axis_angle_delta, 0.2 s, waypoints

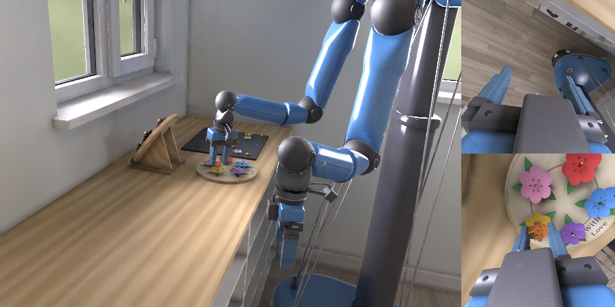R 492 -102 60, 8 -8 -99, -89 -45 -4, 35. L 329 487 92, 0 0 -100, 0 -100 0, 94. Base. Camera 478 1282 603, -2 -94 -35, -100 0 6

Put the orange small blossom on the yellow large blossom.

right position: 0.0 0.0 -1.2; rotation: 0.62 0.78 0.07 0.4; gripper: 3.2
left position: 0.0 0.0 0.0
base: 0.0 0.0 0.0
